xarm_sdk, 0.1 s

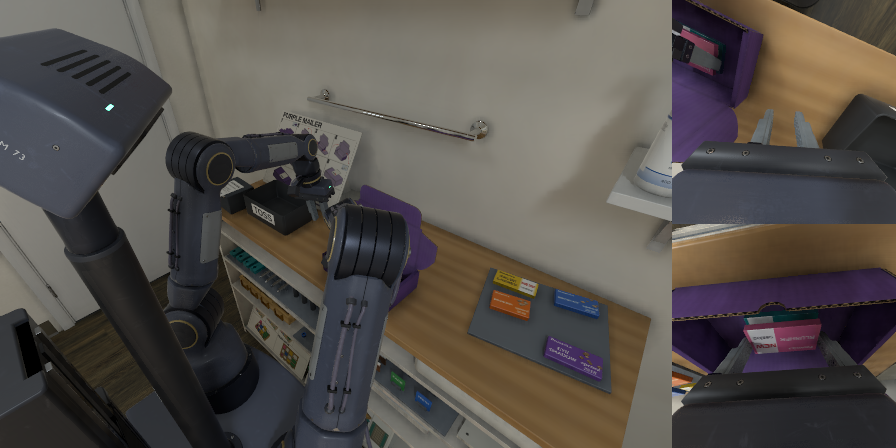R 485 61 820, 41 -2 -91, 4 100 0, 94. L 496 260 886, 13 -11 -98, -27 95 -15, 30. Base. Camera -38 -356 1433, 57 59 -58, 70 -71 -3
right.set_servo_cartesian([485.4, 61.4, 820.1, -179.7, 24.2, 177.8])
right.set_gripper_position(725)
left.set_servo_cartesian([496.2, 260.3, 886.1, -171.6, 5.6, -163.2])
left.set_gripper_position(231)
base.move(0.0, 0.0, 0.0)

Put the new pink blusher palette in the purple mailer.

right.set_servo_cartesian([485.4, 60.6, 810.1, -180.1, 24.3, 177.6])
right.set_gripper_position(844)
left.set_servo_cartesian([496.1, 260.1, 886.2, -171.6, 5.6, -163.2])
